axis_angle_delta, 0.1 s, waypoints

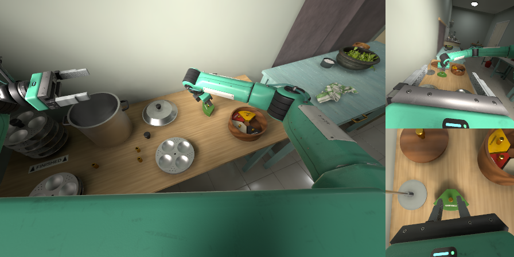R 695 -102 70, 22 -43 -88, -88 -47 1, 34. L 488 318 362, 37 -92 -7, -93 -37 -1, 110. Camera 126 0 638, 57 -2 -82, -3 -100 0

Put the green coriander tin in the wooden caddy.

right position: 0.2 -0.6 -1.8; rotation: 0.70 0.53 -0.48 0.8
left position: 0.0 0.0 0.0; rotation: 0.67 -0.74 -0.09 0.1
